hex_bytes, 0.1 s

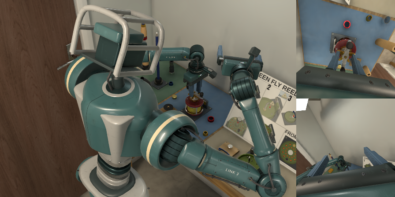R 262 780 1129, 10 7 99, 98 14 -11, 110. L 160 1210 1447, -1 100 -1, -75 -1 -66, 36. Base. Camera 1336, -3 65 76, 100 4 0

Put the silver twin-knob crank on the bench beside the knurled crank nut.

800800800800800800000800800800800800800FF0800800800
